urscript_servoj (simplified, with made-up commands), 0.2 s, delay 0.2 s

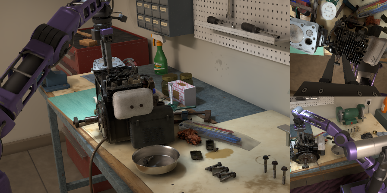R joints -34 55 30 29 -25 95 -134, 518 450 271, 5 6 -100, 4 -100 -5, 22. Torso joints 117. Camera 34 -1009 663, 37 87 -32, 91 -41 -7
servoj([-0.6005, 0.9677, 0.5221, 0.4981, -0.4280, 1.6538, -2.3358])
rq_move(184)
set_torso([0.117])

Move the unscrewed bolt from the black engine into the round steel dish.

servoj([-0.6224, 0.9518, 0.4138, 0.5149, -0.3340, 1.6340, -1.4773])
rq_move(188)
